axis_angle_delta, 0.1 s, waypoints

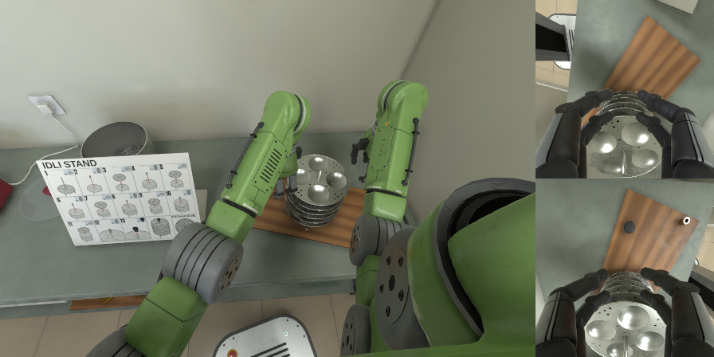R 435 -442 213, 3 -1 -100, -99 16 -4, 44, tips 18 -30 146, 18 30 146, -18 30 147, -18 -31 147. L 456 -179 226, 0 3 -100, 100 1 0, 33, tips 18 25 147, 18 -25 147, -18 -24 147, -18 25 147. Base. Camera 102 -26 811, 54 -18 -82, -32 -95 0

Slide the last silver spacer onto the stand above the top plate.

right position: -5.5 -2.0 -3.1; rotation: 0.17 -0.14 -0.98 22.9; gripper: 4.3; thumb: 0.0 0.0 0.0; index: 0.0 0.0 0.0; middle: 0.0 0.0 0.0; ring: 0.0 0.0 0.0
left position: 0.0 0.0 0.1; rotation: 0.84 0.54 0.04 0.3; gripper: 3.3; thumb: 0.0 0.0 0.0; index: 0.0 0.0 0.0; middle: 0.0 0.1 -0.1; ring: 0.0 -0.1 0.0
base: 0.0 0.0 0.0
